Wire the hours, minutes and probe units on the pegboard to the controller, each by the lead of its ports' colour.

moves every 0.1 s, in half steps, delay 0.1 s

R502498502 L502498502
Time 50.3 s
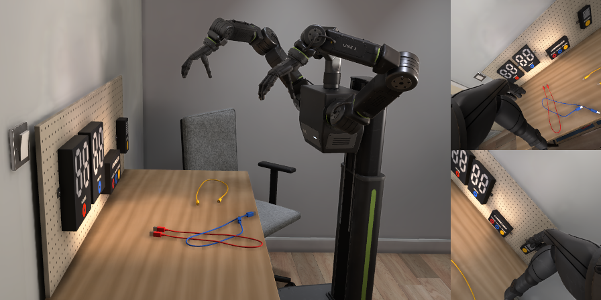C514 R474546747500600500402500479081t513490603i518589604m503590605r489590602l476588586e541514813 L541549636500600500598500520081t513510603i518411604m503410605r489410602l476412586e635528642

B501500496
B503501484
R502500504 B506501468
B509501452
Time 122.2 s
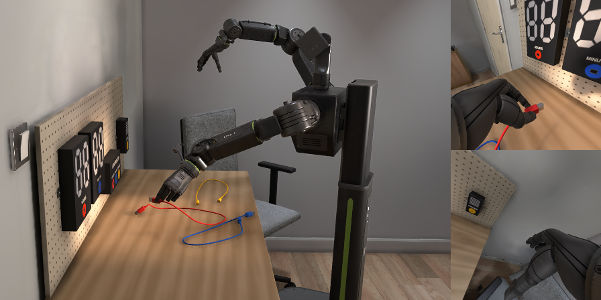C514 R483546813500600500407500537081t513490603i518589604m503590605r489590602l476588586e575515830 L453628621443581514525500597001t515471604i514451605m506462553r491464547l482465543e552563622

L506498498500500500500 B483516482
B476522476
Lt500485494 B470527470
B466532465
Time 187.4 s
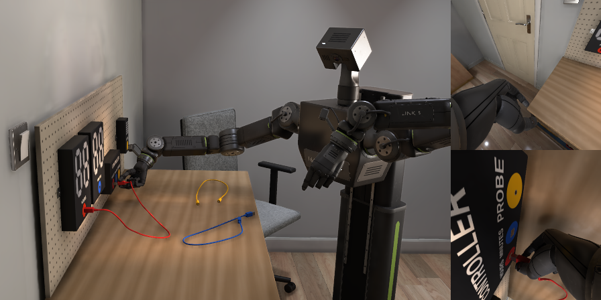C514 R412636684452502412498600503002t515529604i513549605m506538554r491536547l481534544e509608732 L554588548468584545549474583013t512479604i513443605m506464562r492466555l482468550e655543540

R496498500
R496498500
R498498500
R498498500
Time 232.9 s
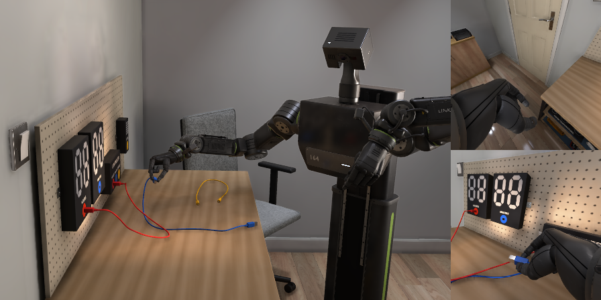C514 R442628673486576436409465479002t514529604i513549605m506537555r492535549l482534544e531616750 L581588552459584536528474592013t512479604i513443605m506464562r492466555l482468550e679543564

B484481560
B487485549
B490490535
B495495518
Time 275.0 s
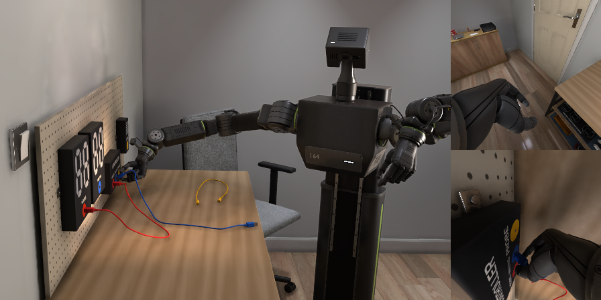C514 R410633698445504417505600501008t513524604i513552605m506537562r492534555l482533550e505593750 L601588560453584528511474596013t512479604i513443605m506464562r492466555l482468550e697543593

Ri499500500
hold
Ri500501500
hold
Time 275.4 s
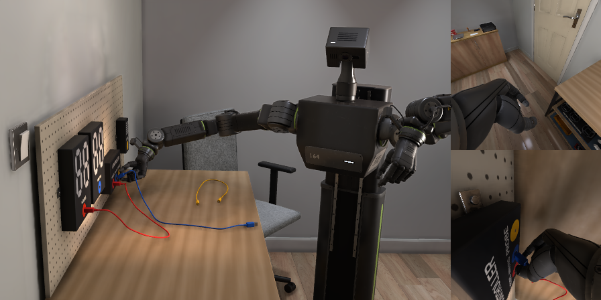C514 R410633698445504417505600501008t513524604i513553605m506537562r492534555l482533550e505593750 L601588560453584528511474596013t512479604i513443605m506464562r492466555l482468550e697543593

hold
hold
hold
hold
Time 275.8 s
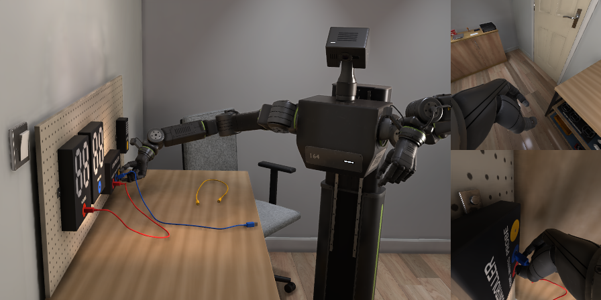C514 R410633699445504417505600501009t513524604i513554605m506537562r492534555l482533550e505593750 L601588560453584528511474596013t512479604i513443605m506464562r492466555l482468550e697543593

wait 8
Ri499500500
hold
hold
hold
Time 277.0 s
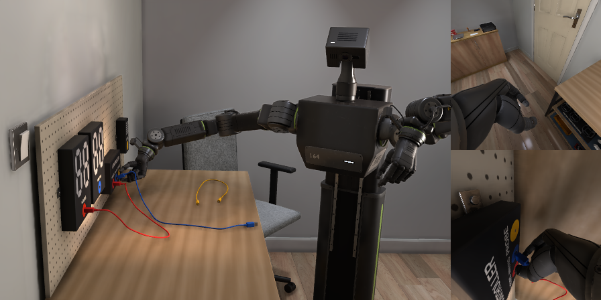C514 R410633699445504417505600501009t513524604i513554605m506537562r492534555l482533550e505593750 L601588560453584528511474596013t512479604i513443605m506464562r492466555l482468550e697543593

hold
hold
hold
hold
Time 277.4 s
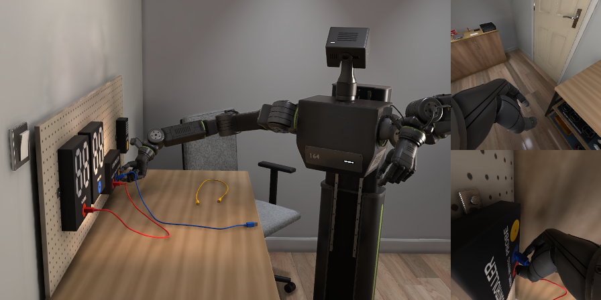C514 R410633699445504417505600501009t513524604i513555606m506537562r492534555l482533550e505593750 L601588560453584528511474596013t512479604i513443605m506464562r492466555l482468550e697543593

Ri500499499
hold
hold
hold
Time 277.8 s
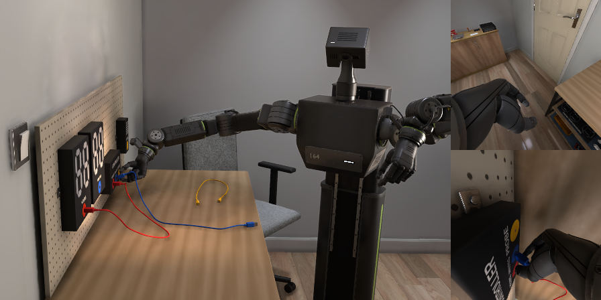C514 R410633698445504417505600501009t513524604i513554605m506537562r492534555l482533550e505593750 L601588560453584528511474596013t512479604i513443605m506464562r492466555l482468550e697543593

Ri500499500
hold
hold
Ri500499500
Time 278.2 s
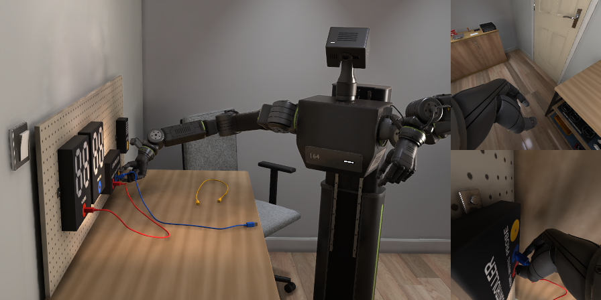C514 R410633698445504417505600501009t513524604i513554605m506537562r492534555l482533550e505593750 L601588560453584528511474596013t512479604i513443605m506464562r492466555l482468550e697543593

hold
hold
hold
hold
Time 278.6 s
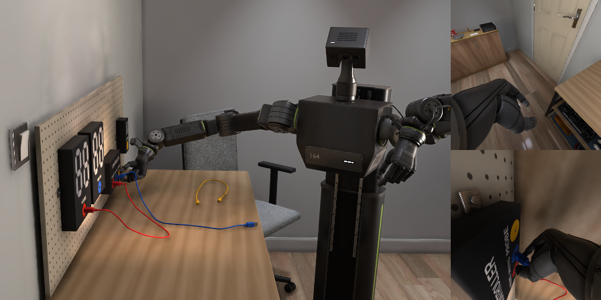C514 R410633699445504417505600501009t513524604i513555605m506537562r492534555l482533550e505593750 L601588560453584528511474596013t512479604i513443605m506464562r492466555l482468550e697543593

hold
Ri500498500
hold
hold
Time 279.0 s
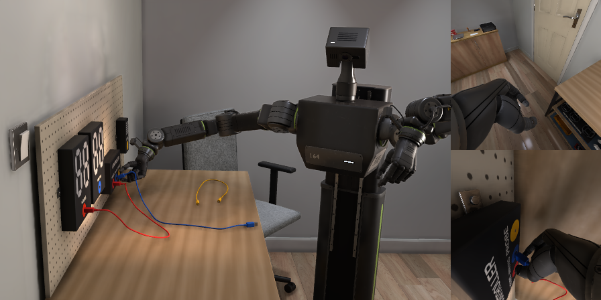C514 R410633699445504417505600501009t513524604i513554605m506537562r492534555l482533550e505593750 L601588560453584528511474596013t512479604i513443605m506464562r492466555l482468550e697543593

hold
Ri500499500
hold
hold
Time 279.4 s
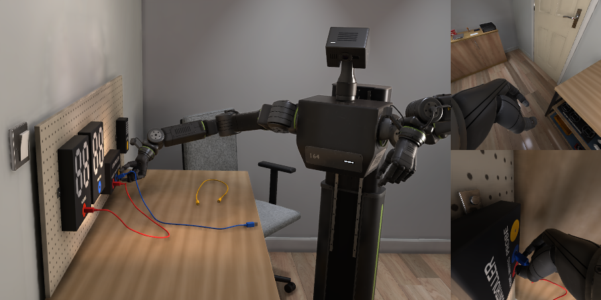C514 R410633699445504417505600501009t513524604i513554605m506537562r492534555l482533550e505593750 L601588560453584528511474596013t512479604i513443605m506464562r492466555l482468550e697543593

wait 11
Ri500499499
hold
hold
hold
hold
hold
hold
hold
hold
Ri500500501
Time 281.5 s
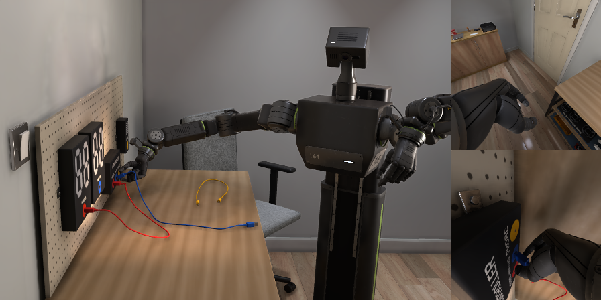C514 R410633698445504417505600501009t513524604i513554605m506537562r492534555l482533550e505593750 L601588560453584528511474596013t512479604i513443605m506464562r492466555l482468550e697543593

hold
hold
hold
Ri500499499
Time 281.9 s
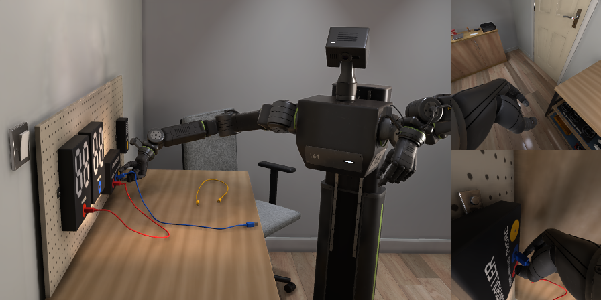C514 R410633699445504417505600501009t513524604i513555606m506537562r492534555l482533550e505593750 L601588560453584528511474596013t512479604i513443605m506464562r492466555l482468550e697543593

hold
hold
hold
Ri500498500
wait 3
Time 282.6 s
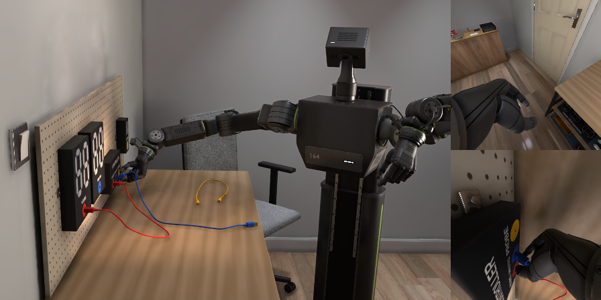C514 R410633698445504417505600501009t513524604i513555605m506537562r492534555l482533550e505593750 L601588560453584528511474596013t512479604i513443605m506464562r492466555l482468550e697543593

hold
hold
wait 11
Ri501499499
hold
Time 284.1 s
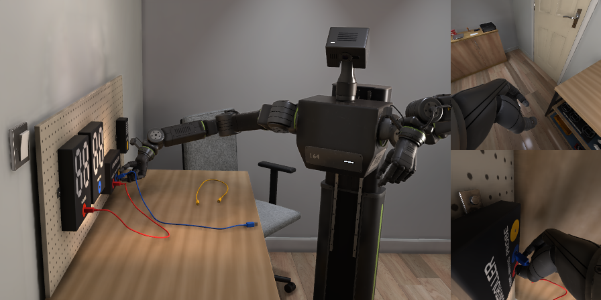C514 R410633699445504417505600501009t513524604i513554605m506537562r492534555l482533550e505593750 L601588560453584528511474596013t512479604i513443605m506464562r492466555l482468550e697543593

hold
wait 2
Ri499500500
hold
hold
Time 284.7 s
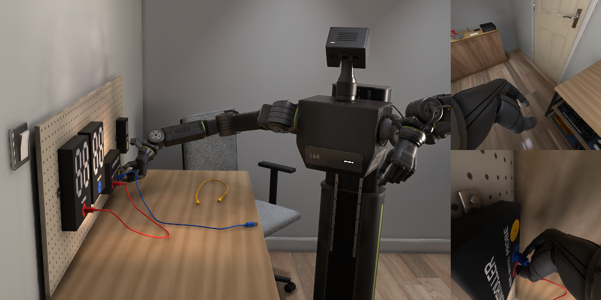C514 R410633698445504417505600501009t513524604i513554605m506537562r492534555l482533550e505593750 L601588560453584528511474596013t512479604i513443605m506464562r492466555l482468550e697543593

hold
hold
hold
hold
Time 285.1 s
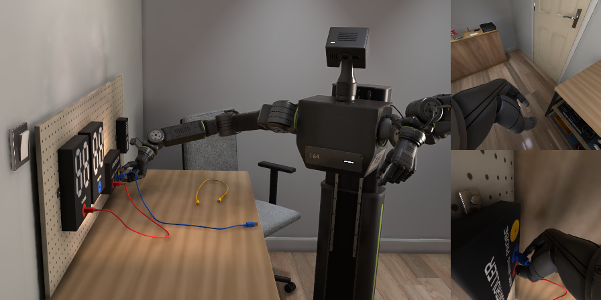C514 R410633699445504417505600501009t513524604i513554605m506537562r492534555l482533550e505593750 L601588560453584528511474596013t512479604i513443605m506464562r492466555l482468550e697543593

Ri500499500
Ri500499501
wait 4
Ri500498499
hold
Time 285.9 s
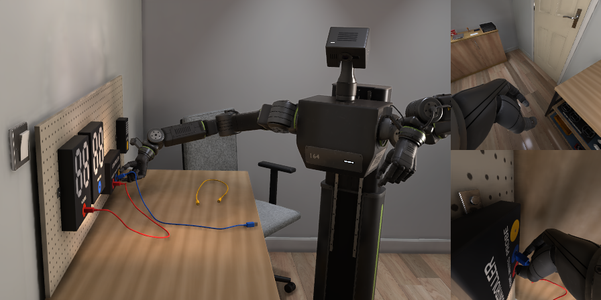C514 R410633699445504417505600501009t513524604i512555606m506537562r492534555l482533550e505593750 L601588560453584528511474596013t512479604i513443605m506464562r492466555l482468550e697543593

hold
hold
hold
hold
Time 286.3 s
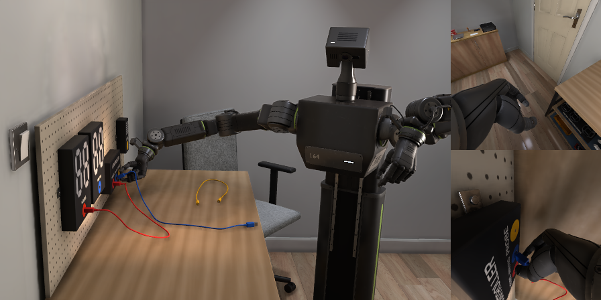C514 R410633698445504417505600501009t513524604i513554605m506537562r492534555l482533550e505593750 L601588560453584528511474596013t512479604i513443605m506464562r492466555l482468550e697543593

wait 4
Ri500500499
hold
hold
hold
Ri500499500
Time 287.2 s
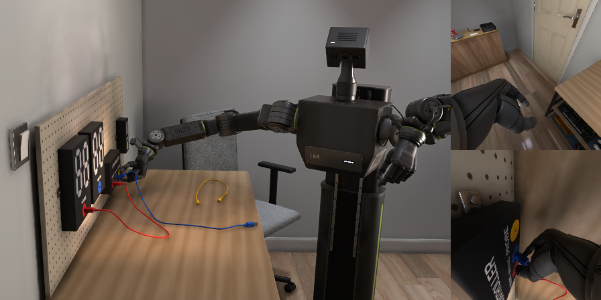C514 R410633698445504417505600501009t513524604i513554605m506537562r492534555l482533550e505593750 L601588560453584528511474596013t512479604i513443605m506464562r492466555l482468550e697543593

hold
hold
Ri500499500
Ri500499501
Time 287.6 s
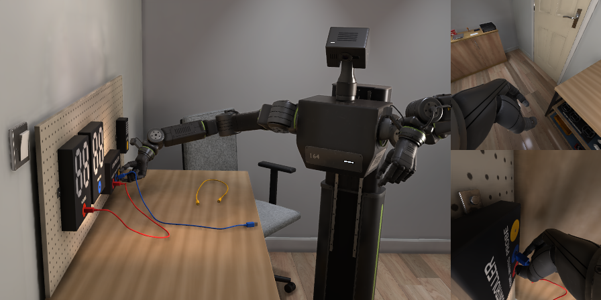C514 R410633699445504417505600501009t513524604i513554605m506537562r492534555l482533550e505593750 L601588560453584528511474596013t512479604i513443605m506464562r492466555l482468550e697543593

hold
hold
hold
hold
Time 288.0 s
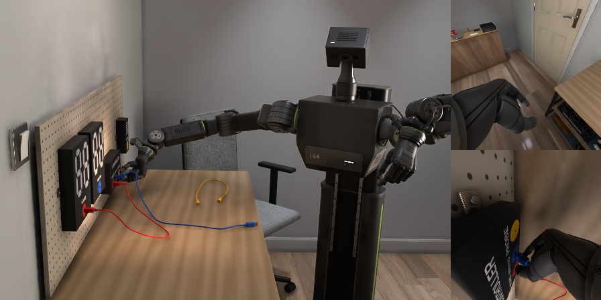C514 R410633699445504417505600501009t513524604i513555606m506537562r492534555l482533550e505593750 L601588560453584528511474596013t512479604i513443605m506464562r492466555l482468550e697543593

Ri500498499
hold
hold
hold
